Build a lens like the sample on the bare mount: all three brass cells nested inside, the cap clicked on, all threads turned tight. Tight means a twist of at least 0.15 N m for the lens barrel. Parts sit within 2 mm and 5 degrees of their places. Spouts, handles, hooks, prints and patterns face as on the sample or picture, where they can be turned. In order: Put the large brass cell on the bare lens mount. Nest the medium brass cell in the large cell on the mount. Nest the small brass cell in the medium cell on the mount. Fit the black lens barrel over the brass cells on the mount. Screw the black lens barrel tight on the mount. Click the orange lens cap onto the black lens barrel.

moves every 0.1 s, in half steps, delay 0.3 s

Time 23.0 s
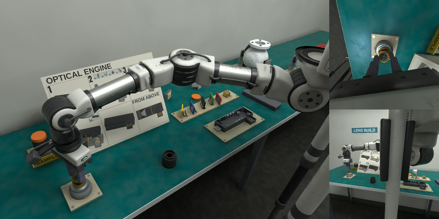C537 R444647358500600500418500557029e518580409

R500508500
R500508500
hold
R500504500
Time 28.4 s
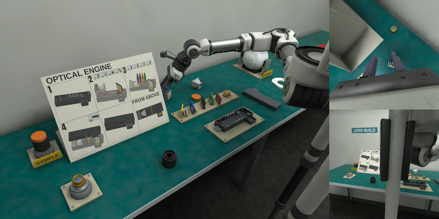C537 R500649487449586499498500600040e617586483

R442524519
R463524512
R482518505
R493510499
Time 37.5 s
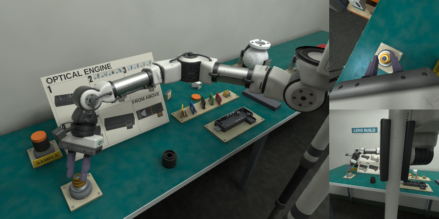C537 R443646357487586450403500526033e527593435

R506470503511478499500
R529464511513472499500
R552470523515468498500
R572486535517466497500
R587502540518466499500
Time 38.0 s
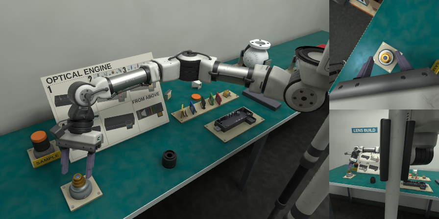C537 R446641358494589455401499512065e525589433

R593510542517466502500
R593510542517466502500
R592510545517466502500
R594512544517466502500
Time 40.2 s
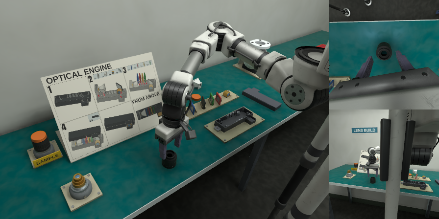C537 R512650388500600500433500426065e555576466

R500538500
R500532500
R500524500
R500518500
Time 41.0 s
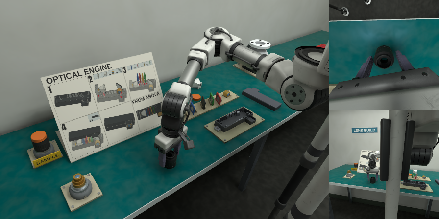C537 R512660388500600500433500426065e553581466

hold
hold
hold
hold
hold
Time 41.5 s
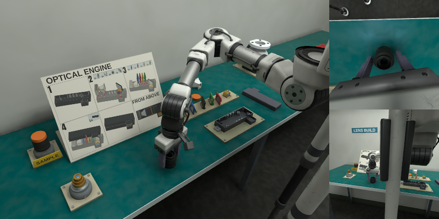C537 R512661388500600500433500426057e553581466

hold
R500500500500500500494
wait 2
R497486499500492500500
R494472497500482500500
R475460489500474500500
R453458478500468500500
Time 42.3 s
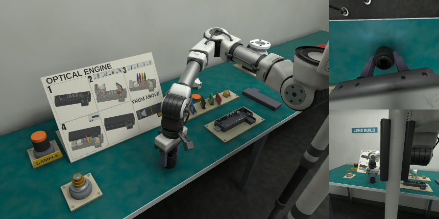C537 R512660388500600500435500424049e553581466

R431462468500464500500
R414468461500462500500
R407472458500462500500
R405474457500464500500
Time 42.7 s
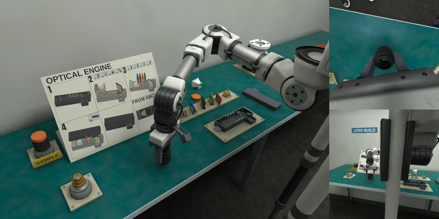C537 R503651384500600500454500411049e547577461

R405474457498464501500
R407474458499462503500
R407476458501462502500
R406476459501464502500
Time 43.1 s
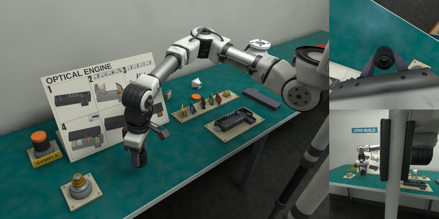C537 R482645375501600500480500402049e535577447

R405474457499464503500
R407476458499462503500
R414482461501462502500
R423490465501464502500
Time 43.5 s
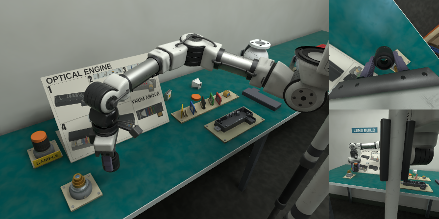C537 R461640366501600500508500400049e525577430

R445506476501466502500
R468520488501470502500
R485520497501482502500
R496512500
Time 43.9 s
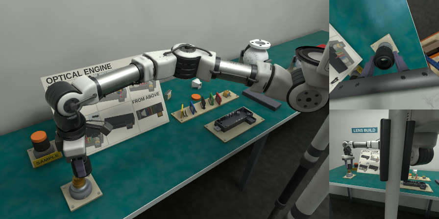C537 R445638358501600500535500406049e518579411

R500504500
hold
hold
R500512500
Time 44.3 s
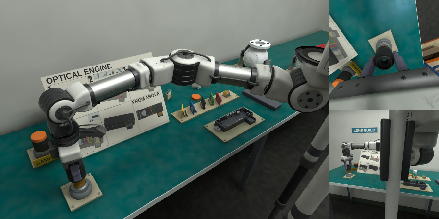C537 R444641358500600500543501410049e518580409

R498524501
R498530501
R500528500
R502524499
R500518500
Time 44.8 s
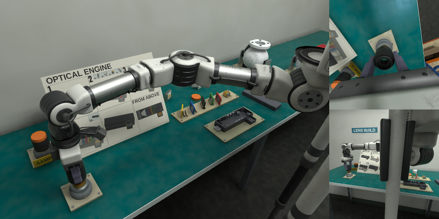C537 R443644358500600500543501410049e518582409

R500514500
R500510500
R500510500
R500508500
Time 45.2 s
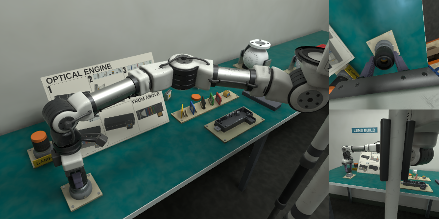C537 R443649358500600500543500410049e518584409

hold
hold
R501506502499546498500
R501506502499590498500
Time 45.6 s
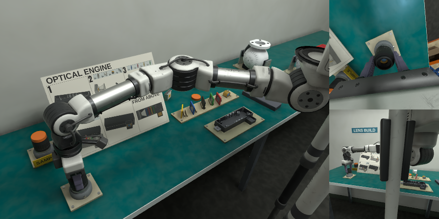C537 R443650358499600500543501410050e518585409

R499506503499608498500
R500506500499606498500
R500506500499580498500
R500506500500552500500
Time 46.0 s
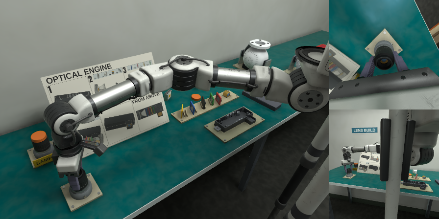C537 R443650358500600500481500402050e518585409

R500506500500540500500
R500506500499538498500
R500506500499538498500
R500506500499542498500
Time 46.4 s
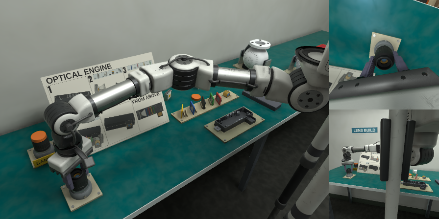C537 R443650358499600500447500415049e518584409

R500506500499568498500
R500506500500596500500
R500506500500608500500
R500506500497610499500
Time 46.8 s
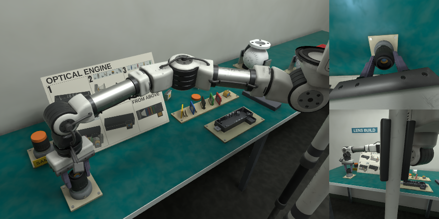C537 R443650358500600500420500440049e518584409

R499506498497610499500
R499506498500606500500
R499506498500580500500
R497506499498554501500
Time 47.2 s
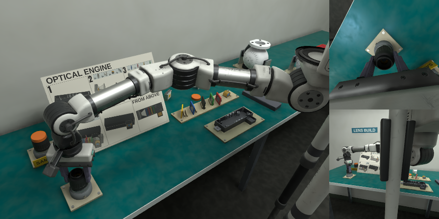C537 R444650358500600500401500516050e518584409

R497506499498540501500
R497506499498538501500
R497506499499538503500
R497506499499542503500
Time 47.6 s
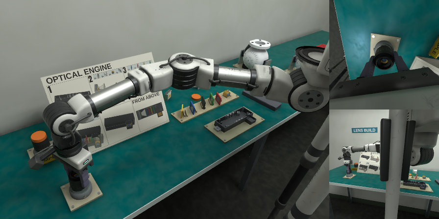C537 R444650358501600501419500559049e518583408

R497506499498568501500
R497506499498594501500
R497506499499608503500
R497506499499606503500
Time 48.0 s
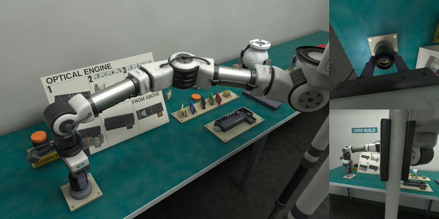C537 R444650358501600500446500584049e518583408

R497506499498580501500
R496506500500552500500
R496506500501540502500
R498504501501538502500
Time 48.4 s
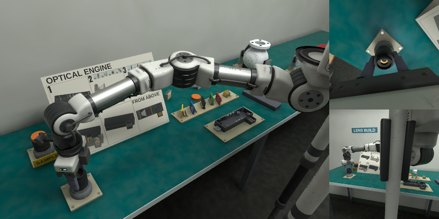C537 R444650358500600500515500599049e518582409

R498504501501538502500
R498504501501542502500
R498504501500568500500
R498504501500596500500
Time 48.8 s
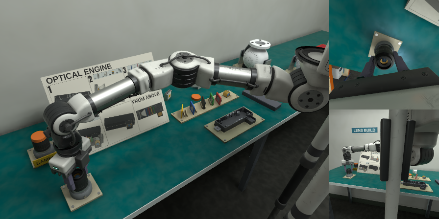C537 R444651358500600500542500591049e518582408

R498504501500608500500
R498504501500610500500
R498504501500610500500
R498504501500606500500
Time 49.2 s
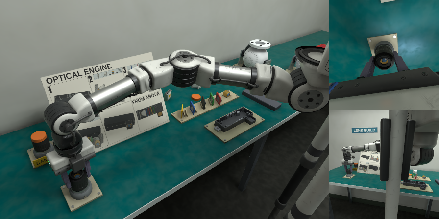C537 R444651358500600500588500548049e518581408

R498504501500580500500
R498504501500552500500
R498504501500540500500
R498504501500538500500
